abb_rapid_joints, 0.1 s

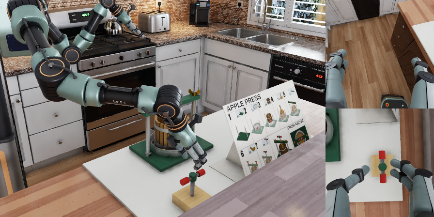R joints 10 64 59 81 -70 39, 479 -668 179, 38 13 -92, 33 -95 0, 42, tips 0 -30 145, 12 29 146, -12 29 147. L joints 26 5 121 4 -104 92, 596 260 366, 68 3 -74, 1 -100 -3, 126, tips 0 75 145, 12 -74 147, -12 -74 147. Torso joints 927. Base. Camera 95 -1455 746, 32 85 -42, 94 -35 0
T_ROB_R: MoveAbsJ [9.9,64.1,58.5,81.1,-69.9,38.9], vmax, fine, tool0;
T_ROB_R: g_MoveTo 41.5;
T_ROB_R: Set_thumb [0.0,-29.8,145.1];
T_ROB_R: Set_index [11.5,29.0,146.5];
T_ROB_R: Set_middle [-11.5,28.7,146.6];
T_ROB_L: MoveAbsJ [25.9,5.5,120.8,3.8,-104.1,91.8], vmax, fine, tool0;
T_ROB_L: g_MoveTo 126.1;
T_ROB_L: Set_thumb [0.0,75.1,145.5];
T_ROB_L: Set_index [11.5,-74.0,146.6];
T_ROB_L: Set_middle [-11.5,-74.0,146.6];
Set_torso [926.9];
Set_base [0.0,0.0,0.0];

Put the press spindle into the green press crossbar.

T_ROB_R: MoveAbsJ [10.1,63.9,57.9,80.8,-69.7,38.4], vmax, fine, tool0;
T_ROB_R: Set_thumb [0.0,-29.6,145.1];
T_ROB_R: Set_index [11.5,29.3,146.5];
T_ROB_R: Set_middle [-11.5,28.9,145.9];
T_ROB_L: MoveAbsJ [26.0,5.2,120.8,3.5,-104.1,91.6], vmax, fine, tool0;
T_ROB_L: Set_index [11.5,-74.1,146.5];
T_ROB_L: Set_middle [-11.5,-74.1,146.5];
Set_base [-0.1,0.1,0.0];
